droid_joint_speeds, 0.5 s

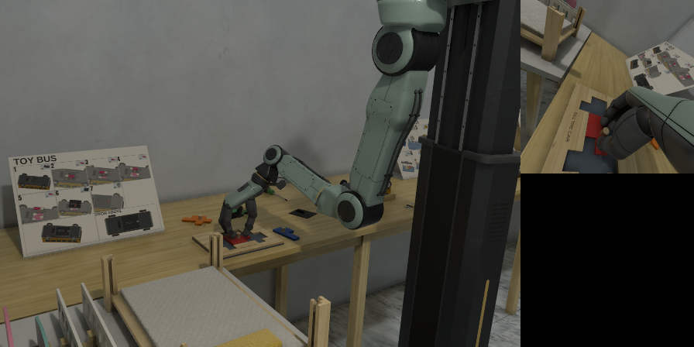R joints 67 8 100 33 -90 -60, 370 -379 34, 0 0 -100, 100 -4 0, 22, tips 19 36 148, 30 76 150, 8 77 150, -13 48 75. Torso joints 640. Base. Camera 654 918 576, -25 -93 -25, -97 25 2

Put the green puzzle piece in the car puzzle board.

[0.11, 0.20, -0.01, 0.02, -0.17, 0.06, 0.78, 0.000, -0.005, 0.000, 0.000, 0.003, 0.000, 0.000, 0.005, 0.000, 0.000, 0.000, 0.005, 0.000, 0.000, 0.000, 0.000]
